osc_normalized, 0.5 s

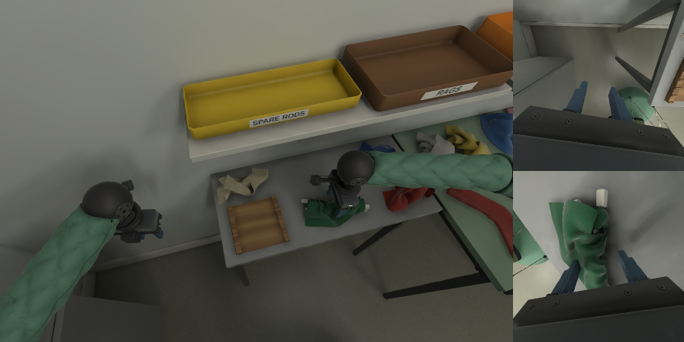R 679 -82 33, 0 0 -100, 100 -10 0, 69. L 676 470 102, 0 0 -100, -17 -98 0, 40. Base. Camera 417 211 748, 52 -9 -85, -21 -98 -3

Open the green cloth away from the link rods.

[-0.026, -0.047, 0.149, -0.002, 0.000, 0.014, -0.26, 0.000, 0.001, -0.001, 0.000, 0.000, 0.000, 0.28, 0.000, 0.000, 0.000]
